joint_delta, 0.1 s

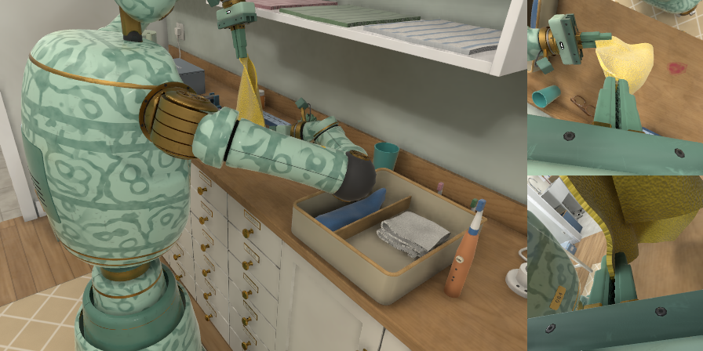R joints 79 40 -85 100 -51 64 -81, 404 -7 133, -41 87 -28, 88 30 -36, 3. L joints 130 38 -87 106 159 -104 114, 413 88 341, -3 -32 -95, -15 94 -31, 3. Torso joints 277. Base. Camera -200 -855 600, 52 70 -49, 81 -58 3

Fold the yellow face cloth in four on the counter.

R538528483534468495544501 L494513495509496522521501
